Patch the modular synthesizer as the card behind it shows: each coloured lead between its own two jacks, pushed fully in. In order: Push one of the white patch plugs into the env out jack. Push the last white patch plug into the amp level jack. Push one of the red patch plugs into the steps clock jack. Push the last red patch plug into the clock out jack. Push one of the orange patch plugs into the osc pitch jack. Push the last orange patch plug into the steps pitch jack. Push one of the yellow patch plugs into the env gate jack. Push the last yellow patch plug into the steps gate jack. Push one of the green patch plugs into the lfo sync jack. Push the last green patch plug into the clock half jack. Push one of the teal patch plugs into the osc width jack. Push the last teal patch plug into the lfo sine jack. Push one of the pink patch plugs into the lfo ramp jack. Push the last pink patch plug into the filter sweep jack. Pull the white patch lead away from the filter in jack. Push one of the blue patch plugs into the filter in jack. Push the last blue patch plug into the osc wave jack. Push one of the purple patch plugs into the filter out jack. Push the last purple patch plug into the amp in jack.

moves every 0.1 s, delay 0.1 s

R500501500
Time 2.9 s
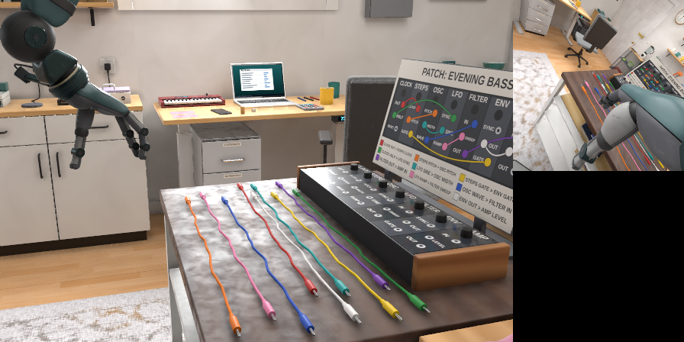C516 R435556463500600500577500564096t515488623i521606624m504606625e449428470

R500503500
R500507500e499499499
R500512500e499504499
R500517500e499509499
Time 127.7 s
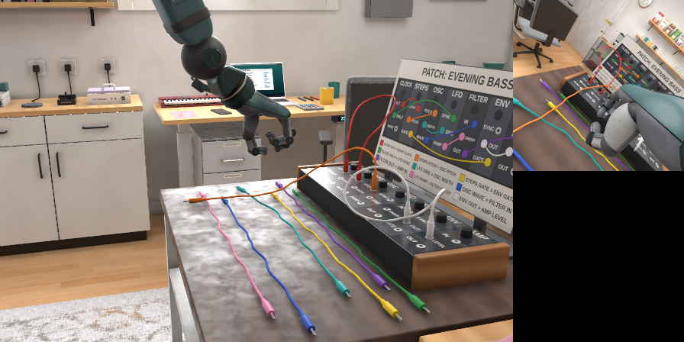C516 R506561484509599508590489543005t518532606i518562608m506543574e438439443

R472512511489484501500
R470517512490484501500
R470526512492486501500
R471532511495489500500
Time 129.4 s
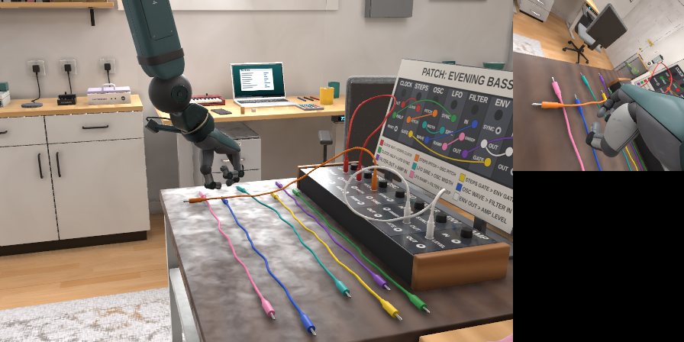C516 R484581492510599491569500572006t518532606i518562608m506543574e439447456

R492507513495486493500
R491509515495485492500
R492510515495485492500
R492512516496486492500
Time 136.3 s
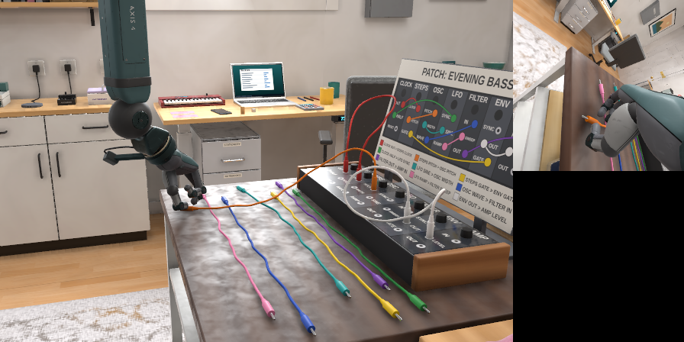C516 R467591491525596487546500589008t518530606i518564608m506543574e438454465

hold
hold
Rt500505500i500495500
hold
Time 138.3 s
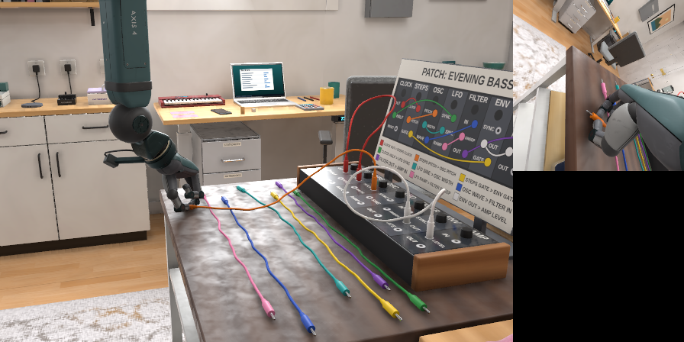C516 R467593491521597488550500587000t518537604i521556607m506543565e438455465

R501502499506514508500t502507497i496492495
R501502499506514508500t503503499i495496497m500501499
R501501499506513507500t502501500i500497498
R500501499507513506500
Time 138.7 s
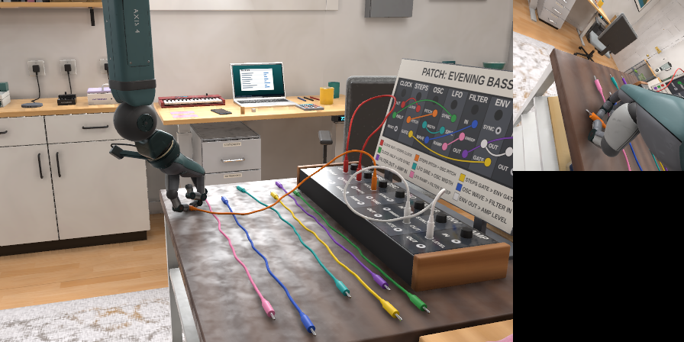C516 R466593491508599493565500576000t518537605i519556607m506544563e439454464

R500501499506511505500
R500501500503506503500t500505499i500495498
hold
hold
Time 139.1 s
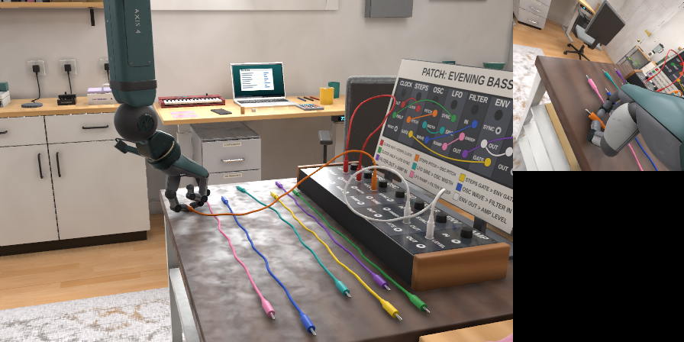C516 R466593491500600500576500565000t519535606i519556607m506545563e440454463

hold
R500494500500499499500
R500485500499497498500
R502475500499496496500
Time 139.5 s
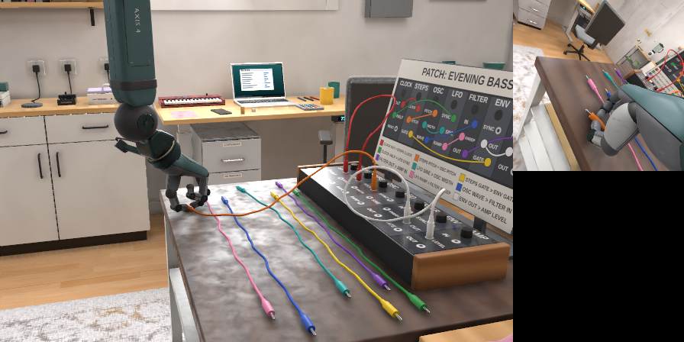C516 R466592491500600500575500566000t519536607i519556608m506545563e439454463

R504469500499495495500
R509466501498494494500
R513465501497492492500
R516466500496491490500
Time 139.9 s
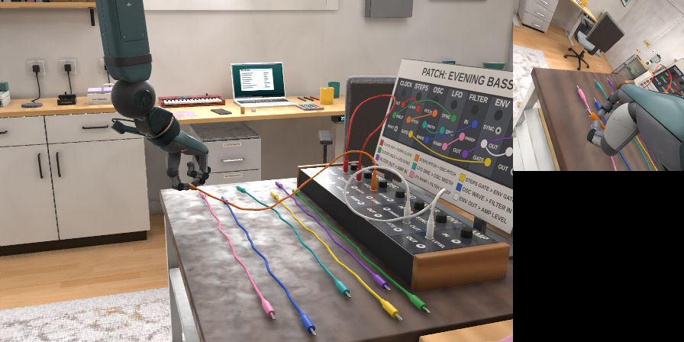C516 R468579491507600498570496571000t519536607i519556608m506545563e433443458

R517468499496490488500
R515475499495489486500
R512482498495488486500
R510489497494488486500
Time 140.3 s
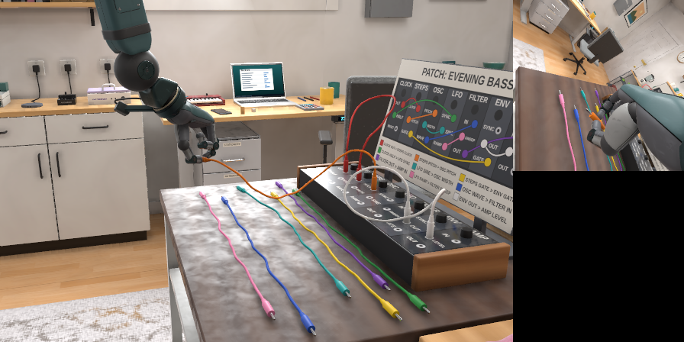C516 R475566491525597495558489581000t519536607i519556608m506545563e428435451

R510493497494488485500
R512495498494489485500
R515495499493490485500
R523495501493491485500
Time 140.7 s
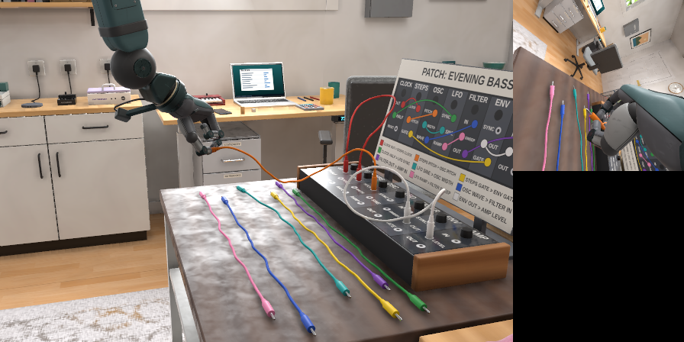C516 R480561490545589493541486590000t519536607i519556608m506545563e427434450

R532494504493492484500
R543492508492493485500i501495497
R548491511492494486500t500506497i501494496
R551491512493496487500t500507496i501493495
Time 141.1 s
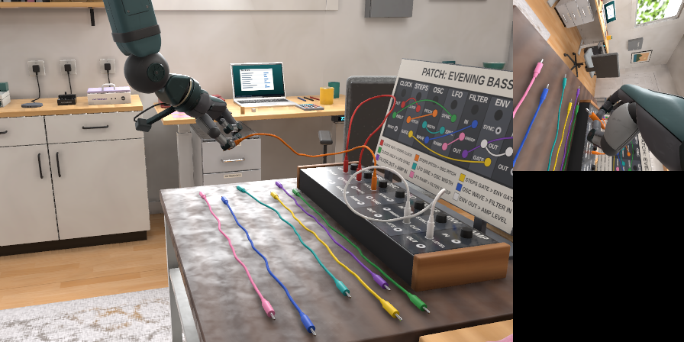C516 R494558492565576491527489596000t519536607i519556608m506545563e431437451

R552492512494497488500t501508496i502492495
R552492513494497490500t501509496i502491495
R552492514494498491500t501509495i502490494
R552494514494498490500
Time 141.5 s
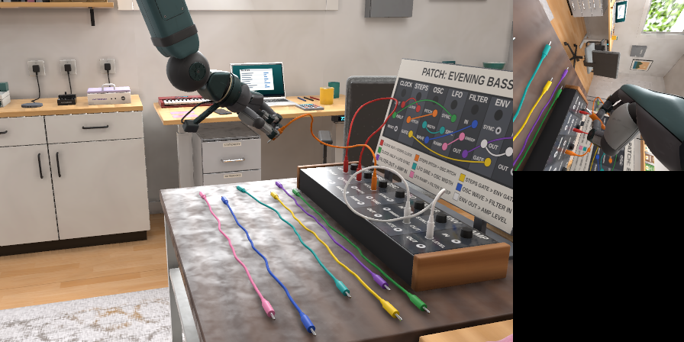C516 R516553498577563488520494598000t519536606i519556608m506545563e438443452

R551497514494498490500t500510495i502489493
R551501514494497490500
R549507514494497490500
R537522511494497490500
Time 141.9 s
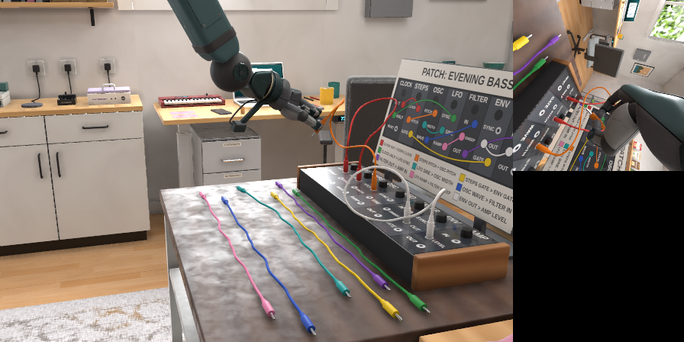C516 R538551503585550486516500599000t519537606i519556608m506545563e445452454

R523536507494497491500
R511540504496498493500
R504534502498499496500
R500524501t500508496i502491494
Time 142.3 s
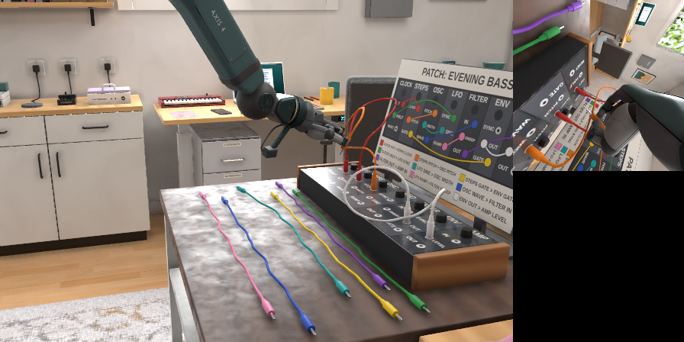C516 R550562507591539486513507599000t519537606i519556608m506545563e453469457

R499515501t500505497i501494497
R499508501t500504498i501495498
hold
hold
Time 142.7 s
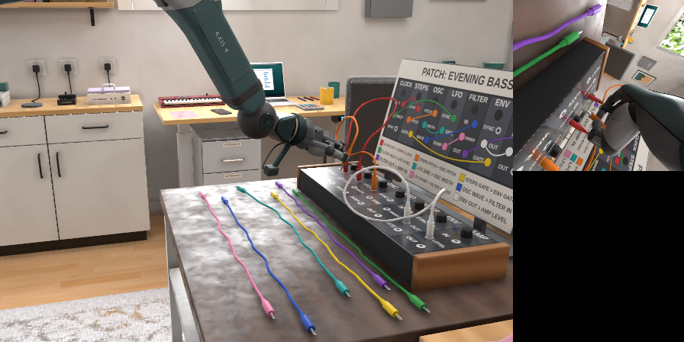C516 R550569507592537486512507599000t518536606i519556608m506545563e455474458

hold
Rt500506498i501494497
Rt500509496i501491495
hold
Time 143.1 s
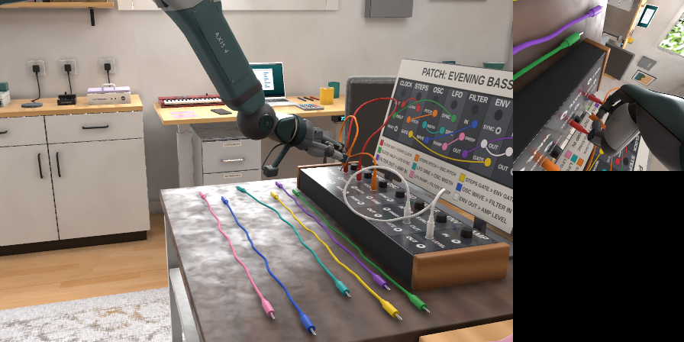C516 R550569507592537486512507599000t518536606i519556608m506545563e455475458

R500502500500500500500t501509495
hold
hold
hold
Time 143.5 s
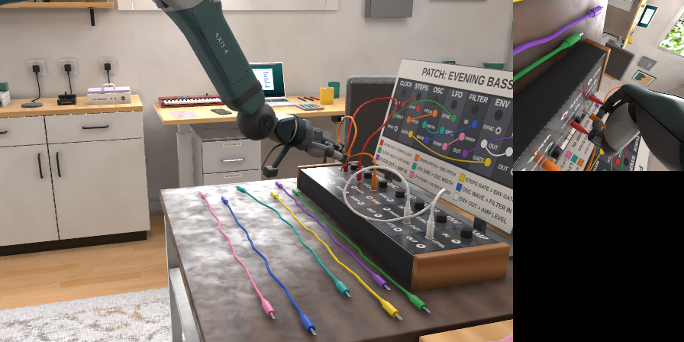C516 R550569507592537486512507599000t518537606i518556608m506545563e455475458

hold
hold
hold
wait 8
R499502500499499495500
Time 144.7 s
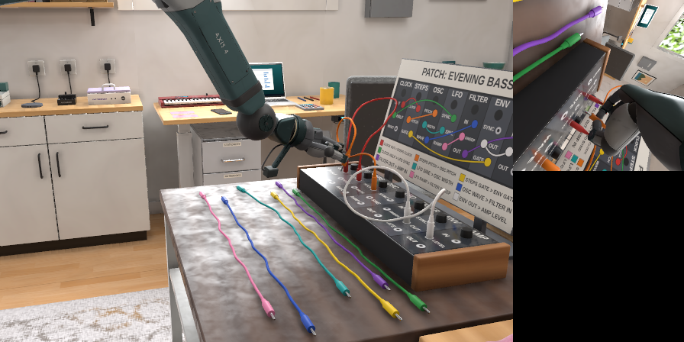C516 R550569507592537486512507599000t518537606i518556608m506545563e455475458

R498504499499498490500
R498506499498497487500
R498507500498498487500
R499506500499499492500
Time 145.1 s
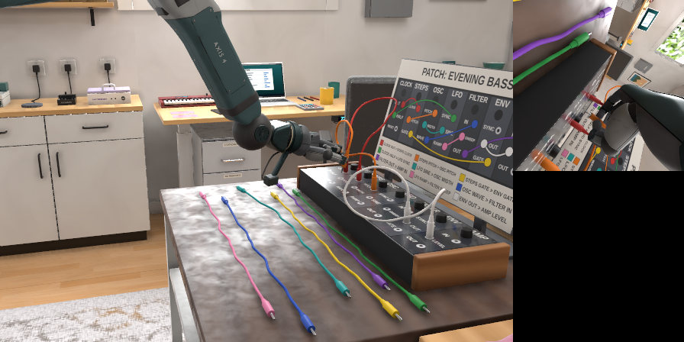C516 R549570507596526488510507599000t518537606i518556608m506545563e456478459

R499505500
R500504500500500499500
R500505500
R499505499
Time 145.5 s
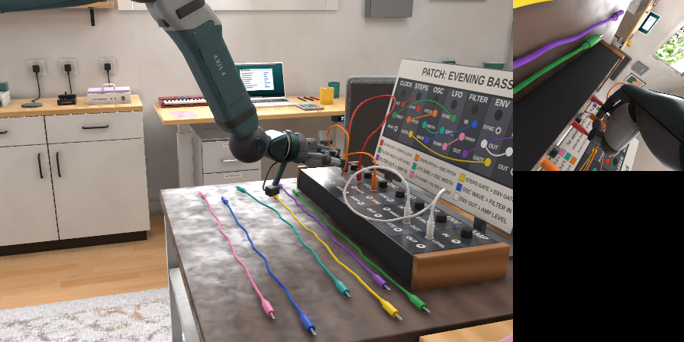C516 R549571507598519489510507599000t518537606i518556608m506545563e456482460

R498503499501500501500
R497502498504501505500
R497502499508503509500
R498502499507502508500
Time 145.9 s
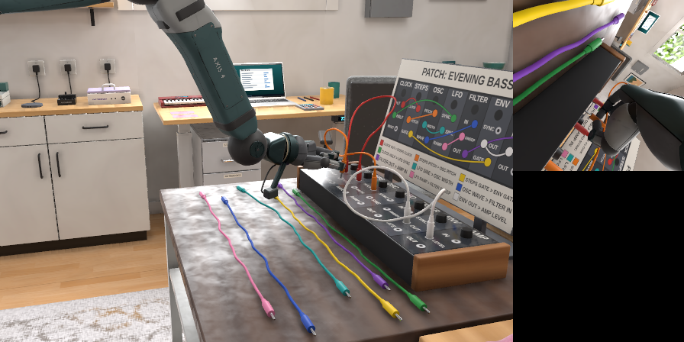C516 R548572507597522489510505599000t518537606i518556608m506545563e456482460

hold
Rt501511494i502488493
R500502500500500500500t502513493i503487492
Rt502515491i502485490
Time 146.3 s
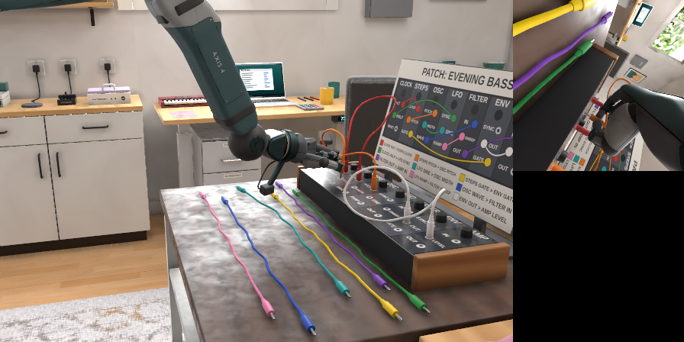C516 R548573506595529489512500599000t517537606i519556608m506545563e456480459

Rt503516490i501483488
Rt503518488i503482487
Rt503516490i503484489
hold
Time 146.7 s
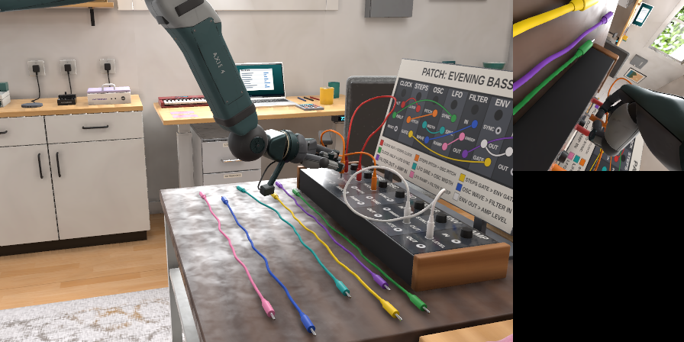C516 R548573506595529489512500599000t517537606i519555608m506545563e456480459

Rt502512493i502488493m500500499
R500501500t502509495i502491495
hold
Rt502511494i501489493
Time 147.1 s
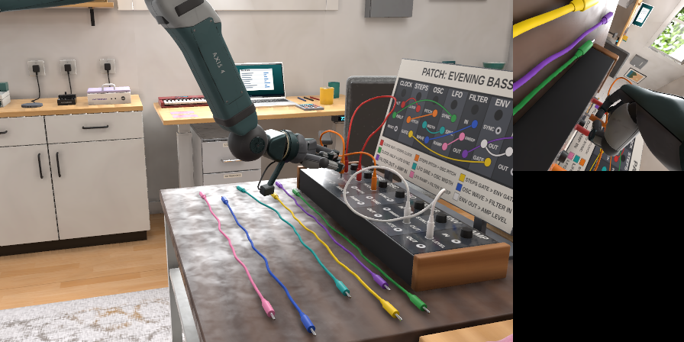C516 R548573506595529489512500599000t518537606i520555609m506545562e456480459

hold
Rt502509495i501491495
R500502500m500500501
R500505500
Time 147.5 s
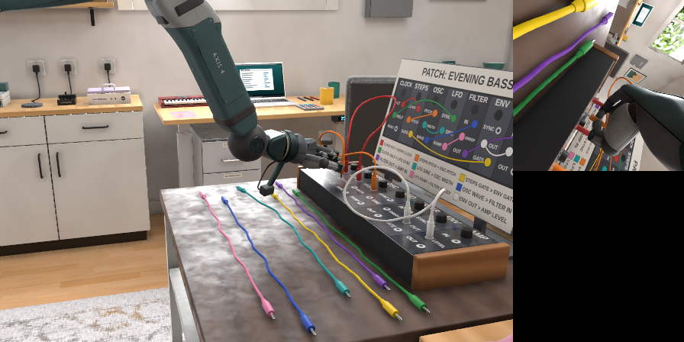C516 R547573506595529488512500599000t518537606i519555608m506545562e456480459

R499508500
R499509500t502510494i502490494
R500509500t502512493i502489493
R500507500t503514492i503487492
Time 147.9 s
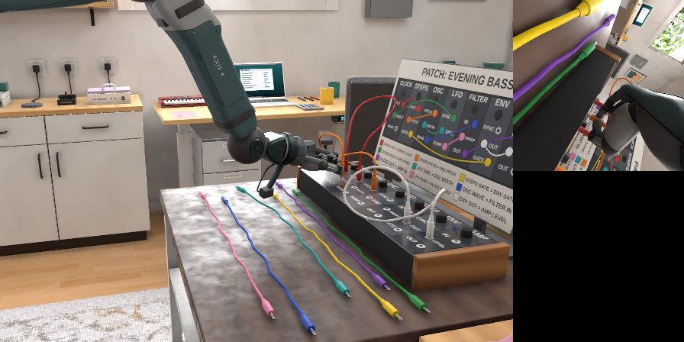C516 R547574506595529489512500599000t517537606i519555608m506545563e456482460

R500505500t502508496i501492496
R499503499t501500500i497498499
R500500499t501498500i499502500
Rt501495501i499504500
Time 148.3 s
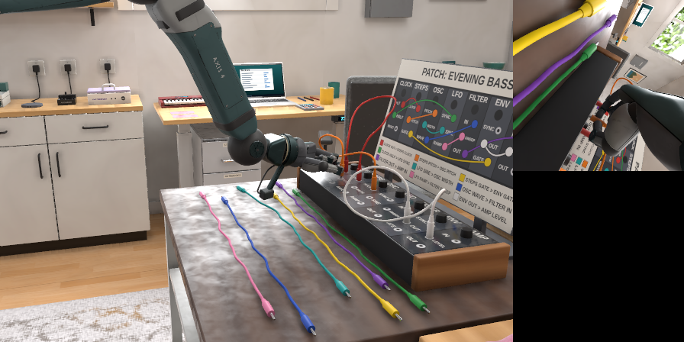C516 R547575506595529489512500599000t517537606i519556609m506545563e456482460

R501498500i499504499
R500494501t500497500
R499491501t500500499i499503500m500499503
R499489501i500501500m500499507
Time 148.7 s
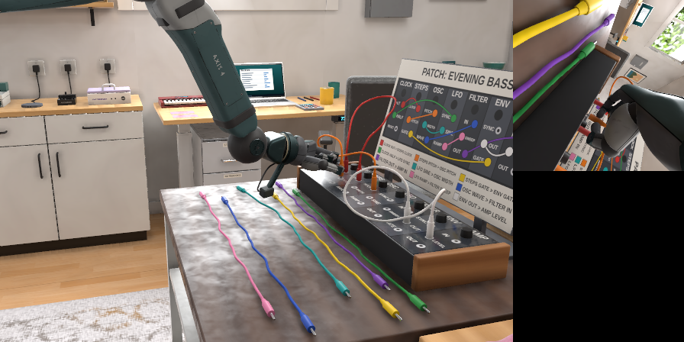C516 R547573506595529489512500599005t517532607i518560608m506545563e456481460

R500491501t500501500m500498507
Rm500499507
R501499500m500500505
R500500500m500500502
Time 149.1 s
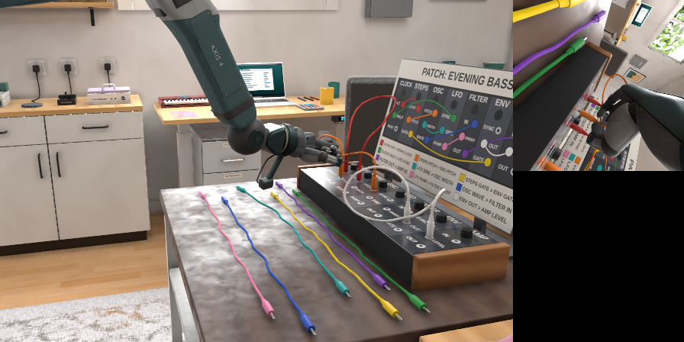C516 R547570507595529489512500599004t517533606i518561608m506543570e455477459

Rm500501502
hold
hold
R501501500t500505500i500495500
hold
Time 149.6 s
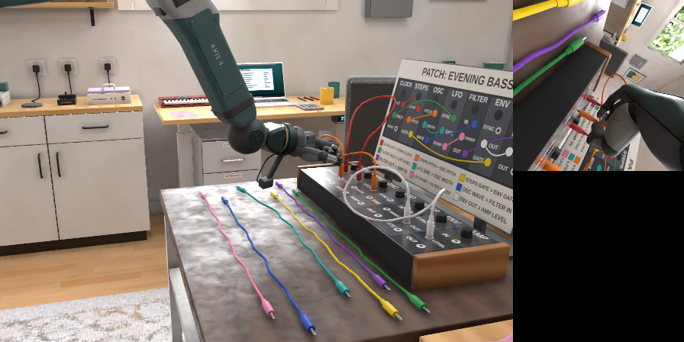C516 R547569507595529489512500599004t517533606i518561608m506544574e455477459

Rt500504500i501494500
Ri501494499
R500503500i501494499
R500506500t501501498i501496497
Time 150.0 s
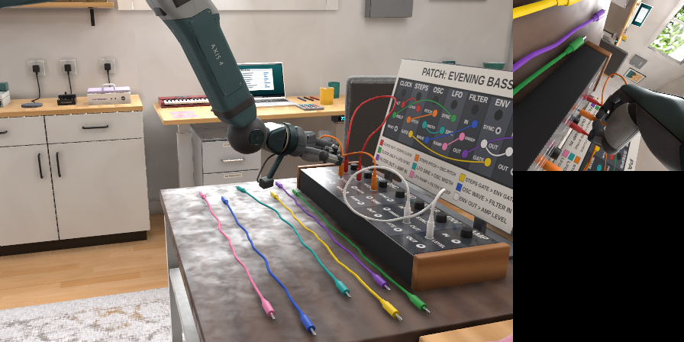C516 R547569507595529489512500599000t517537607i519555608m507544574e455477459

R500508500t502511493i503488492m500500498
R500509500t503520487i504481486m500500497
R499511500t504523485i505479484m500500497
R499513500m500500497
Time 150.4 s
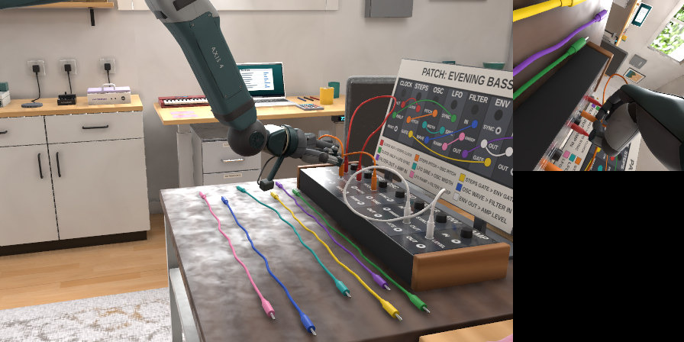C516 R547570507595529489512499599000t517537606i519553608m507544573e456478459

R499515499i505478483m500500497
R499517499t505523484m500500497
Rm500500497
hold
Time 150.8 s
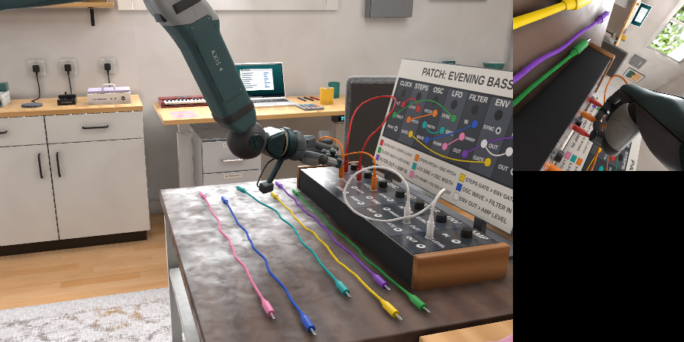C516 R547572507595528489512499599000t516537607i519553608m507544568e456480460

Ri506477482m500500497
hold
Rm500500497
R501514499
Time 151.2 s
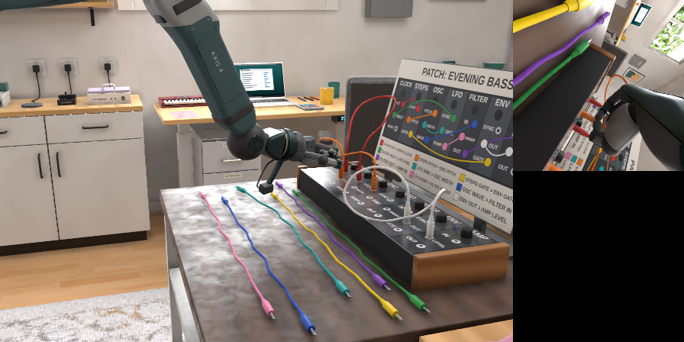C516 R547572507595528489512499599000t516537607i519553609m507544565e456480460

hold
Rt505524482m500501499
R501512499t505524483
R500507500t504518488i504484487m500500502
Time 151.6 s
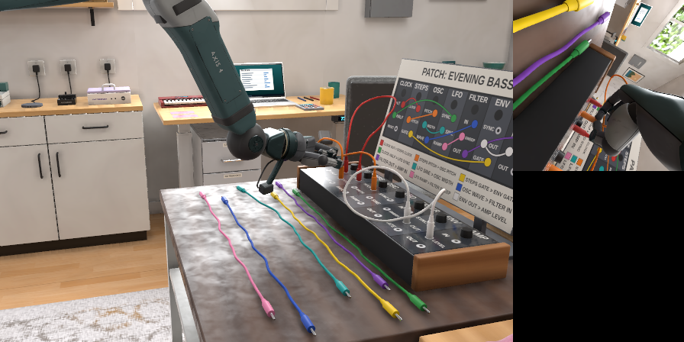C516 R547572507595528489512499599000t516537607i519553609m507544563e456480460

R500502500t502505495i501497495m500499507
R500500501t501496500i499508499
Rt501494501i499510499
R500500500t501494502i499510501m500500502
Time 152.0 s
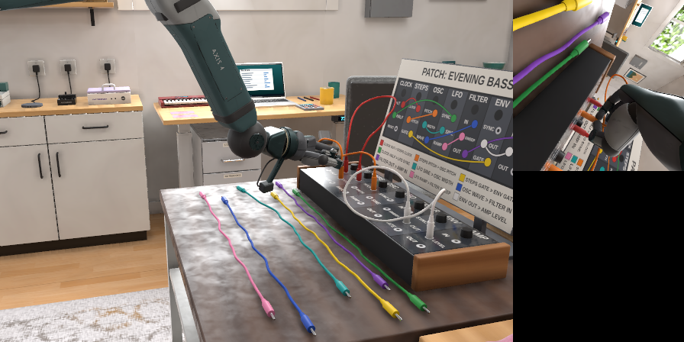C516 R547571507595529489512500599000t517536606i519556607m507544569e456479460

R501500500t501496500i500504501m499500502
R501499500t500499499m499500504
R500497500500500500500t500501499i500499500
Rm500500503
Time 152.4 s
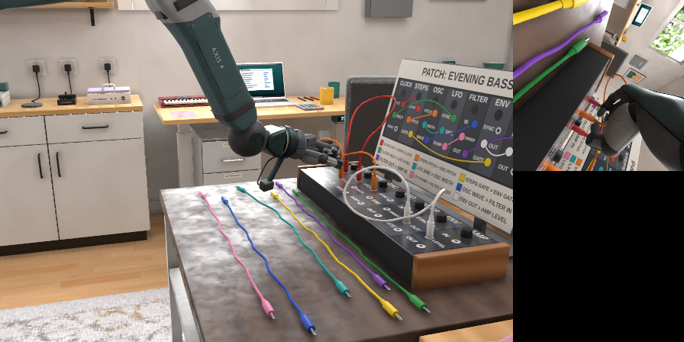C516 R547571507595529489512500599007t518531607i518563608m506543572e455478459

R500499500
hold
hold
R498494500
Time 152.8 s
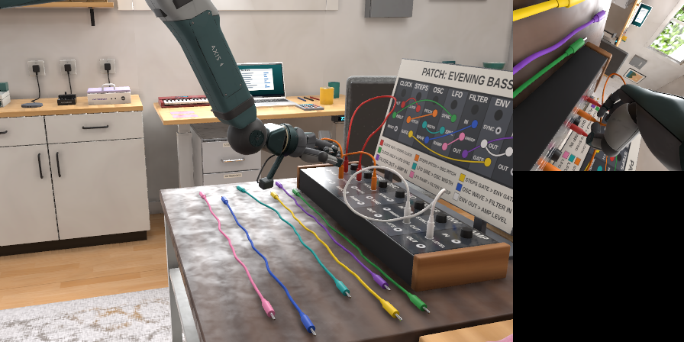C516 R547570507595529489512500599006t518532606i518562608m506543574e455478459

R496486500t500498500i500501500
R490478501501500502500
R483475502502499505500
R475475502503500508500
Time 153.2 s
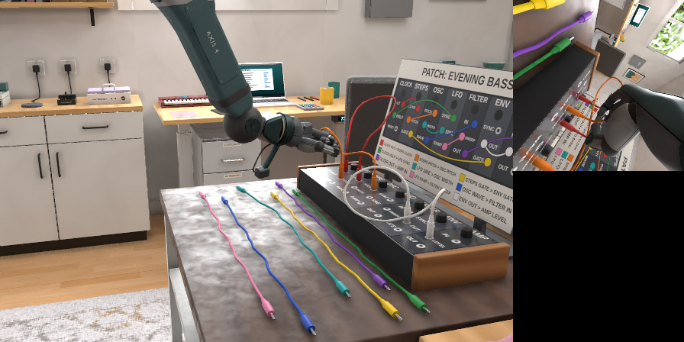C516 R544563507594531490511499599007t518531606i518563608m506543574e453472459

R470478500504501511500
R475484487506504513500
R483490473506508515500
R493495461506510515500
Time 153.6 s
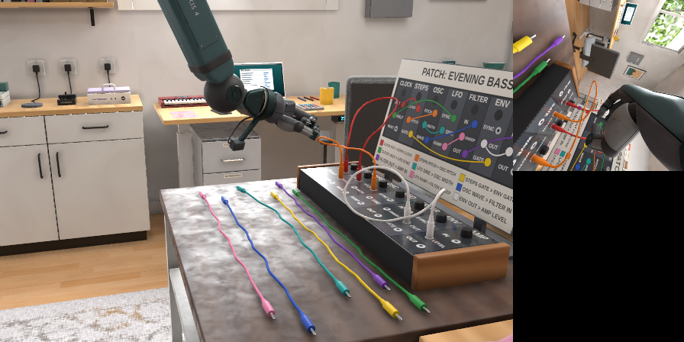C516 R533555504588547490515494599008t518531606i518563608m506543574e446457456

R498498456506512514500
R502500453506513513500
R505501452506514512500
R507502451506514511500
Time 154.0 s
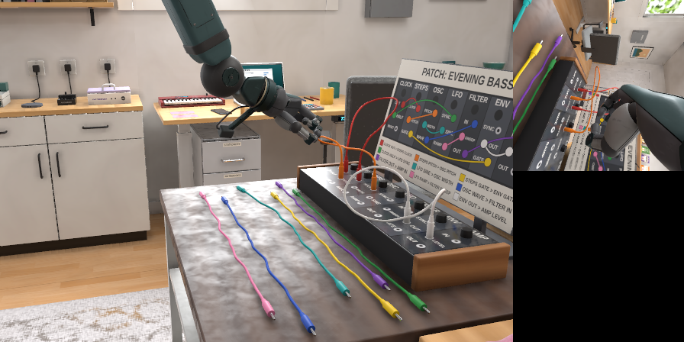C516 R532554486574564480533491594008t518531606i518563608m506543574e444448448

R508502452506514511500
R508503451505515511500
R508502451506515510500
R509503451506515509500
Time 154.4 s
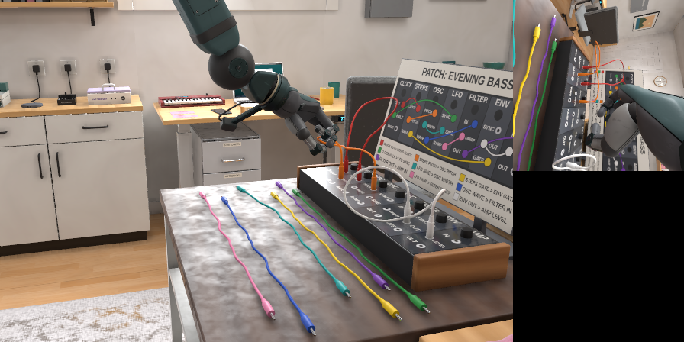C516 R534555466558576472553490584008t518531606i518563608m506543574e445444439

R509504450506516509500
R510504450506516509500
R510504451506516508500
R510505451506516508500
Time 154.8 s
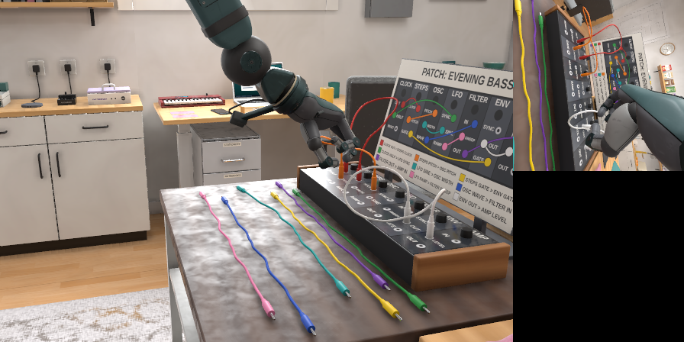C516 R537557446541586469572491569008t518531606i518563608m506543574e446443431

R509507450506516508500
R509508450506516507500
R509509450506516507500
R509511450506516506500
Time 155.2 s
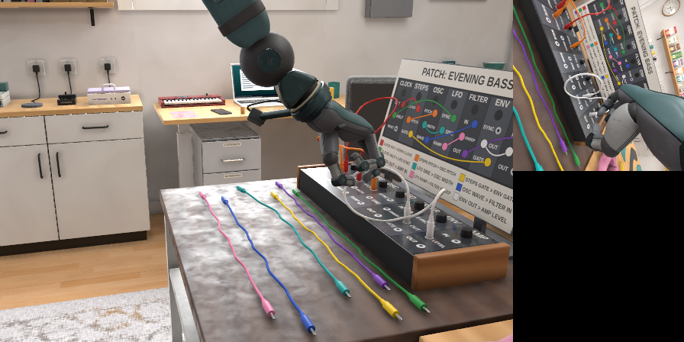C516 R541560426524592469587494550008t518531606i518563608m506543574e449444422

R509514449506516506500
R508519452505515505500
R507523456504513504500
R505529464503510502500
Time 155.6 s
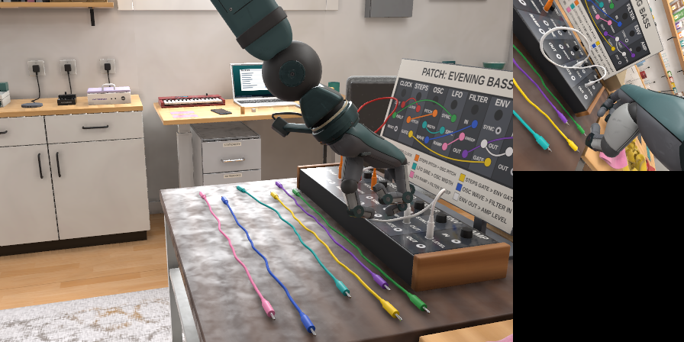C516 R544566407509596474596499529008t518531606i518563608m506543574e454449413

R504532470501507501500
R503530478500504500500
R503525484500502500500
R501519490500502500500
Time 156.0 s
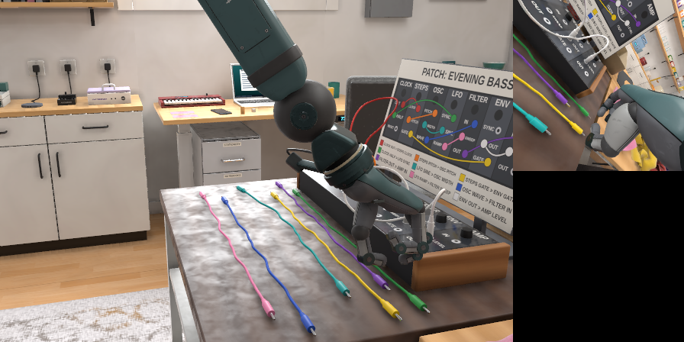C516 R545578396505597475598500520008t518531606i518563608m506543574e459459407

R501513494
R500507497
R500503498
R500502499
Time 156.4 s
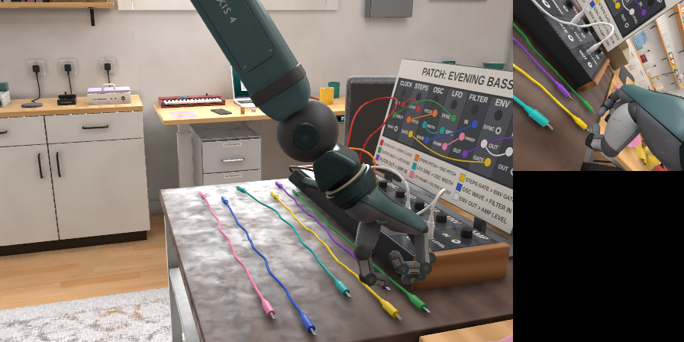C516 R546582394504597475598500519008t518531606i518563608m506543574e461463406

hold
hold
hold
R499505502
R498511504
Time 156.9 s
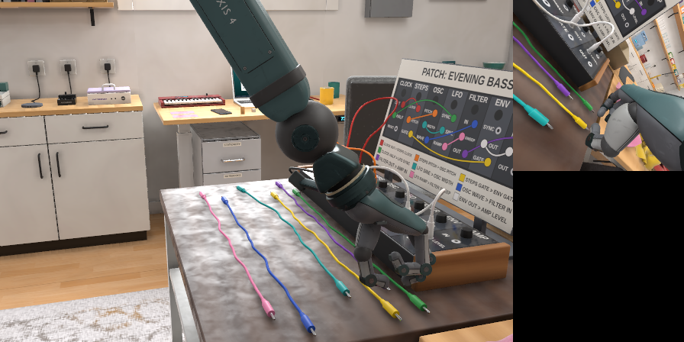C516 R546583394505597475598500519008t518531606i518563608m506543574e461464405

R498517506500499500500
R498520506
R499518504
R499515502
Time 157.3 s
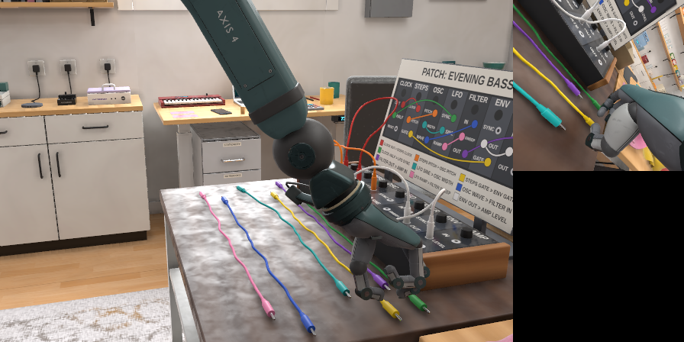C516 R545589396505597475598500520008t518531606i518563608m506543574e463467406

R500510501
R500506500
R501503500
hold
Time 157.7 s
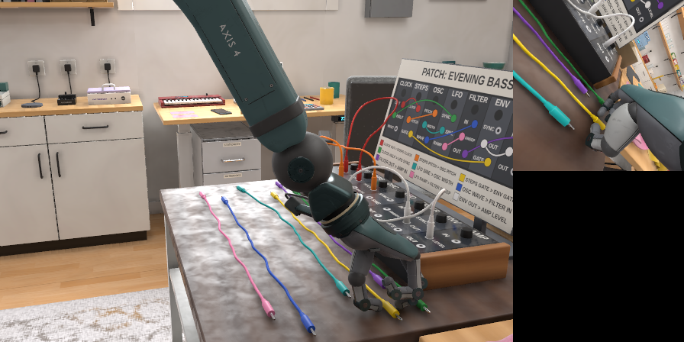C516 R545593396505597475598500520008t518531606i518563608m506543574e464470406

Rt500505500i500495500
hold
Ri500495500
Ri501495500
